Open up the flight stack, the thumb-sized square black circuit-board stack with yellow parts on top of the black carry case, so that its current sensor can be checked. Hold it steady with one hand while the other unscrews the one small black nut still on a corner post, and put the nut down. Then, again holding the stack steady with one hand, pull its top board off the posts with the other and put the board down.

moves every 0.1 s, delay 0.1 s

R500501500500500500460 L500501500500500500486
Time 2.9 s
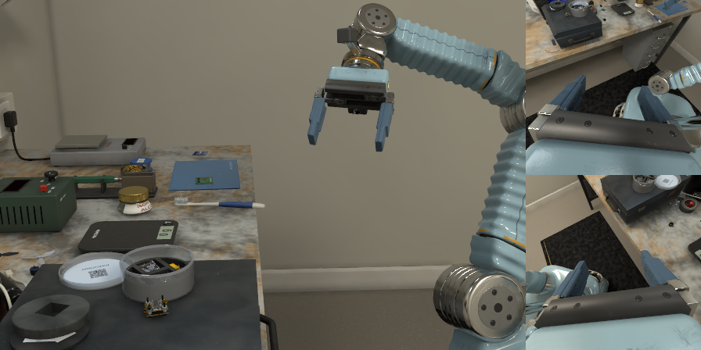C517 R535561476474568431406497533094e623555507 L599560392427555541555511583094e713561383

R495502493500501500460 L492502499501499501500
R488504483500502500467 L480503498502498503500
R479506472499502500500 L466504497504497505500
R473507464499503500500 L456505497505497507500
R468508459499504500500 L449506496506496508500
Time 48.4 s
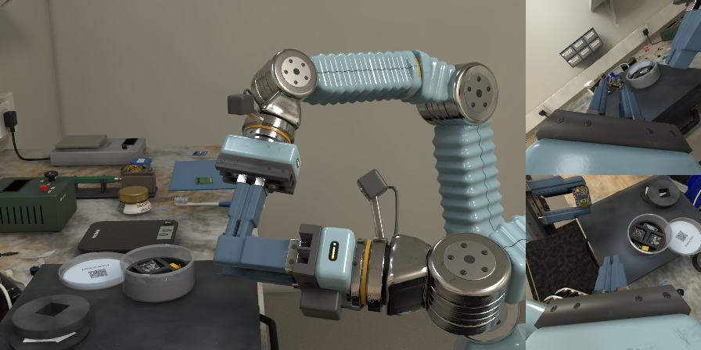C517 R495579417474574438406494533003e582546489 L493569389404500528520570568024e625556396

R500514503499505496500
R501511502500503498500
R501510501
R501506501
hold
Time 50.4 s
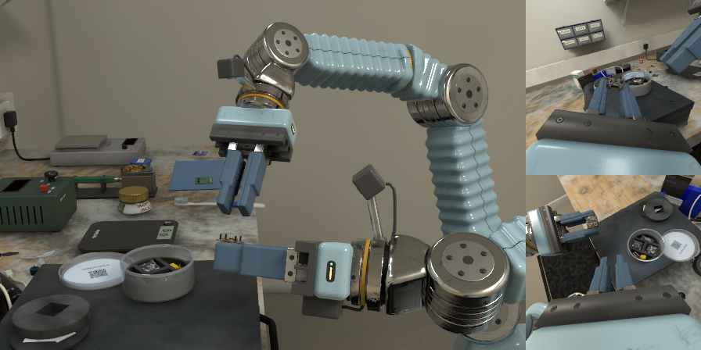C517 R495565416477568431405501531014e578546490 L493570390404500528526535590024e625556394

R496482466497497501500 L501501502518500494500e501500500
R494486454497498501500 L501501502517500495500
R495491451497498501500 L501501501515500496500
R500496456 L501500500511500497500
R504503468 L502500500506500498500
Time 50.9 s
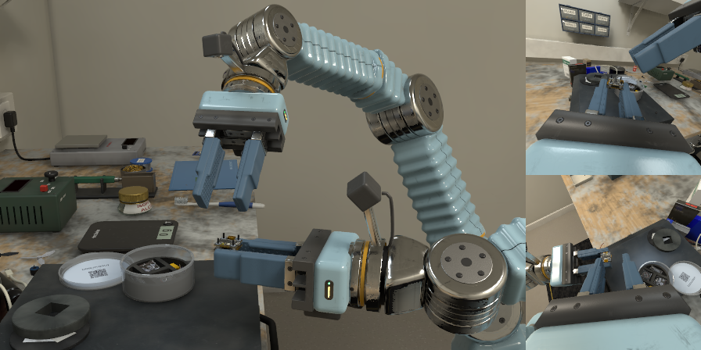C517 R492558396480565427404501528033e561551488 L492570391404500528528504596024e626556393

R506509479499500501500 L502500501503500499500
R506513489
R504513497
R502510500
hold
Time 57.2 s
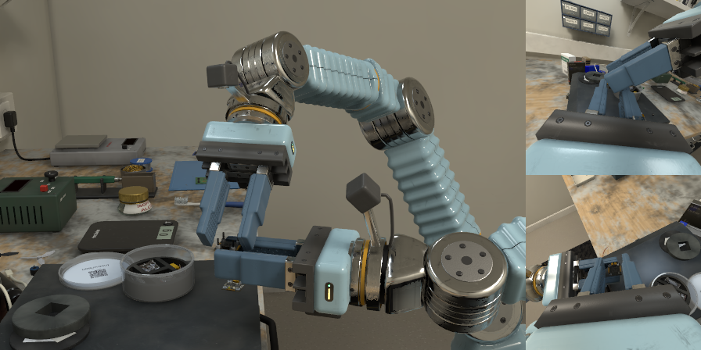C517 R494565388479564426404501528032e557553487 L493570391404501528528500596024e626556392

hold
R501500500500500500480
hold
hold
hold
hold
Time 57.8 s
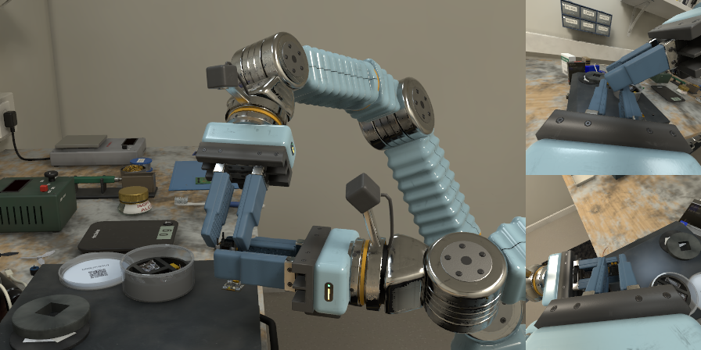C517 R494565388480564426404501527022e557553487 L492570391404501528528500596024e626556392

hold
L502500500500500501512
hold
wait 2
L506501499
L516502496
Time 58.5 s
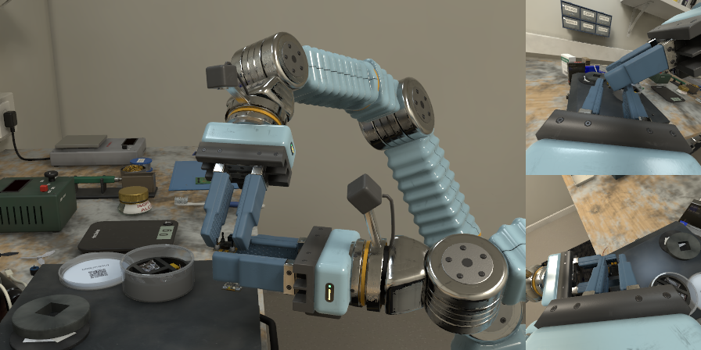C517 R494565388479564426404501528022e557553487 L493570391404500528528500596036e626556392

L519501495
Re503498498
L503501500
Re506496495 L501501500
hold
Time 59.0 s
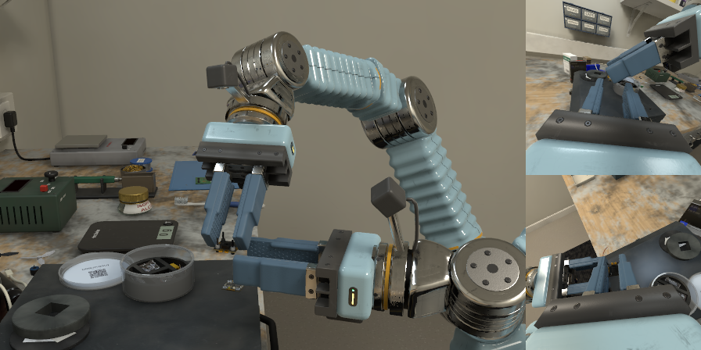C517 R494565388479564426404501528022e558552487 L498570389404500528528500596036e630554391

Re506497496
hold
Re505498496
hold
hold
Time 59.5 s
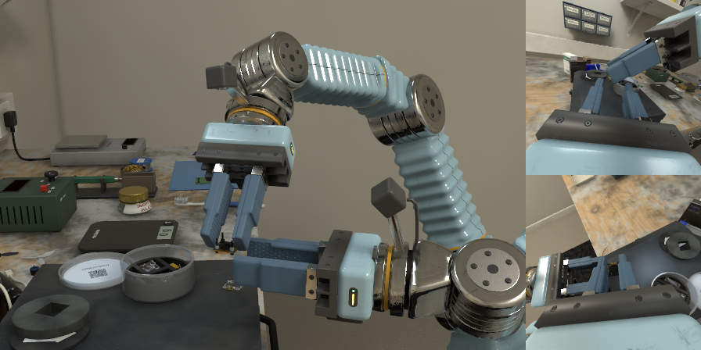C517 R494565388480564426404501527022e561551485 L498570389404500528528500596036e630554391

Re503498497
hold
hold
Re504499496
hold
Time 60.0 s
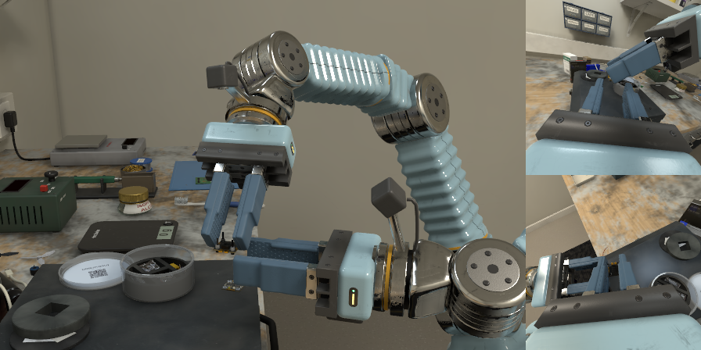C517 R494565388479564426404501528022e562550484 L498570389404500528528500596036e630554391

Re505498495
hold
Re505498495
hold
R502500500e506498494
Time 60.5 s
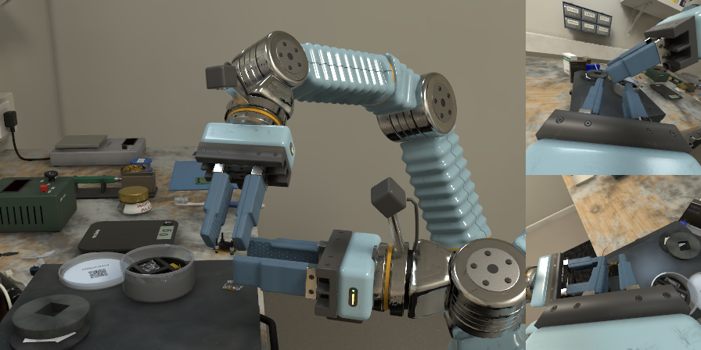C517 R494565388479564426404501527022e564549482 L498570389404500528528500596036e630554391

Re506497493
Re508497491
Re508497490
Re509497488
R500501501e510496486
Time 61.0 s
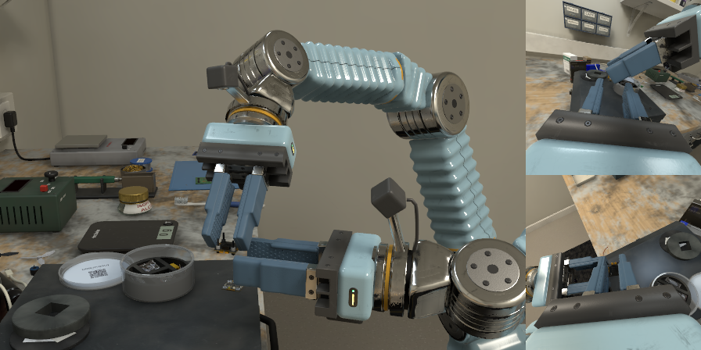C517 R494565388479564426404501527022e567548478 L498570389404500528528500596036e630554391

R499502500500502500500e510497488 L508500498500500498500
R497504501500505500500 L520499495499500496500
R493507501500510500500 L528496493498500493500
R489511501500515501500 L531494492497500490500
R487512500500518501500 L531492492496500488500
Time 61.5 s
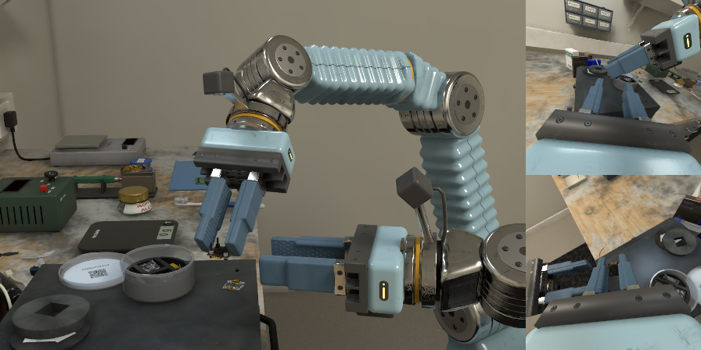C517 R491567388473564429407501537022e571547475 L506569387404507528528500596036e637551390

R486512501500518501500 L532492491496500487500
R485514501500519500500 L530493491496500488500
R485517501501519500500e518499471 L527494492496500489500
R486521500501517501500e518501468 L520496494497500491500
R486525499500515501500 L512498496
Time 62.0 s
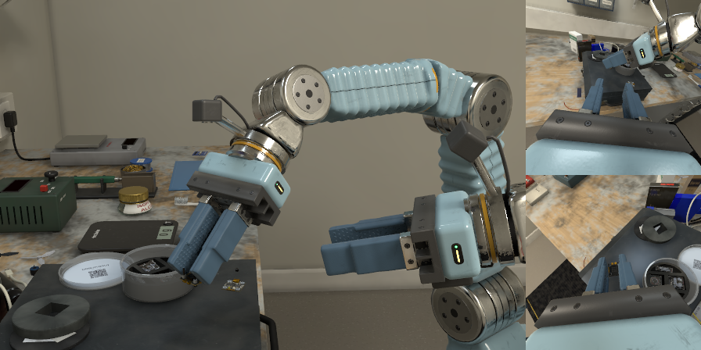C517 R484574388451565441423500564022e578546467 L520565383408528526527500596036e650547390

R488525499500512500500 L505500499
R492519500500508500500 L502500500500500499500
R497513500500504500500e506502486 L501501501
R499510500500502500500e505502488
R500507500
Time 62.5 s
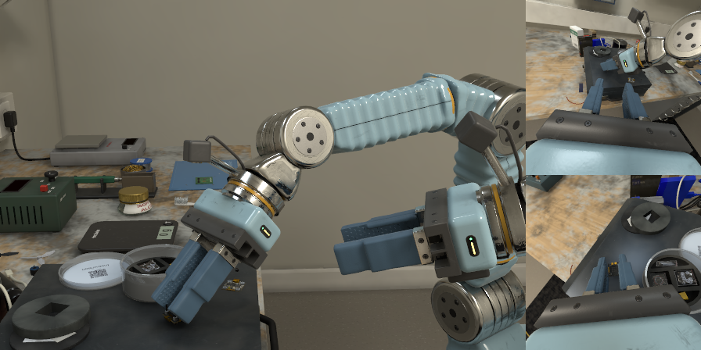C517 R479584388443564450434500575022e583547456 L522565382409531526527500596036e652547391

R500504500
R501502500500500500500
hold
hold
R501500500500500500500
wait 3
R501501501500500500513
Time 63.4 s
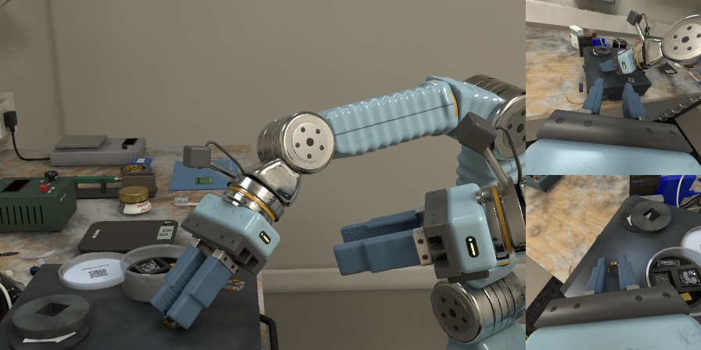C517 R479585387442564450435500576022e584547455 L522565382409531526527500596036e652547391

hold
hold
hold
R501499501
R506493505
R513486510
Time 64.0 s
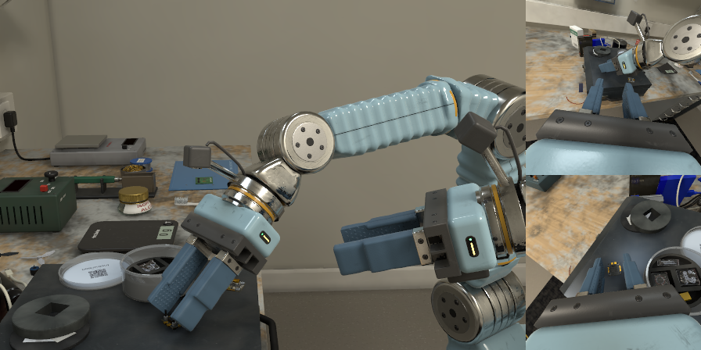C517 R479585388442564450435500576035e584547455 L522565382409531526527500596036e652547391

R520479516
R525475521e526496513
R530471525e532497510
R532469527501500500540e534499510 L501500500500500500540
R528473524500500500540 L501500501500500500540
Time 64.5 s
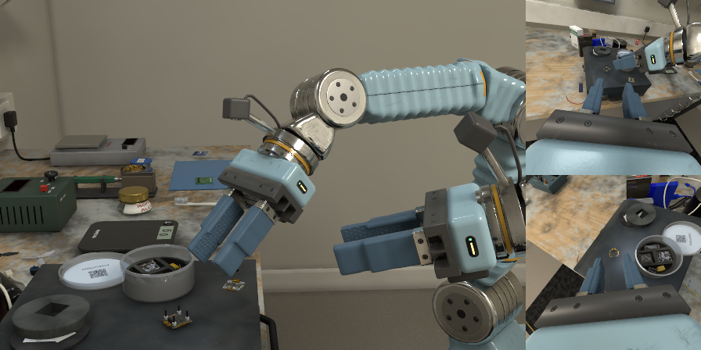C517 R490572398442564450435500576035e594545461 L522565382409531526528500596036e652547391

R521481518500500500540 L501501501500500501540
R512490510 L501501500500500501540
R506496504 L501501500500500500540
L500500500500500500532
hold
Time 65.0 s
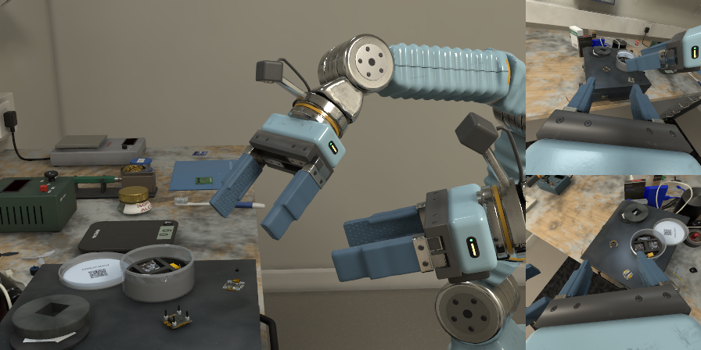C517 R498565404442564450435500576080e603545464 L522565382409531526528500596070e652547391

hold
L501501501
hold
hold
hold
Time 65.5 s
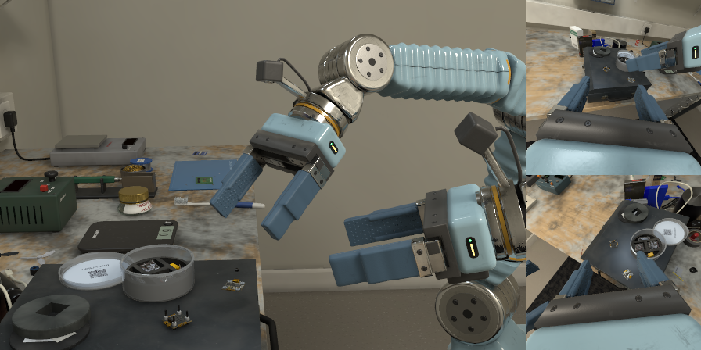C517 R498565404442564450435500576080e604545464 L522565382409531526528500596080e652547391

hold
hold
hold
hold
hold
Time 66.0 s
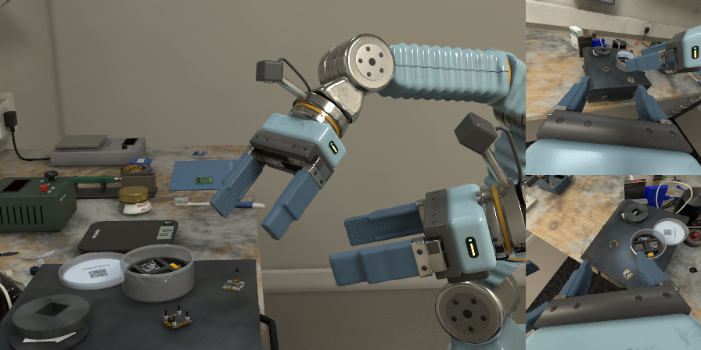C517 R498565404442564450435500576080e604545464 L522565382409531526528500596080e652547391

done
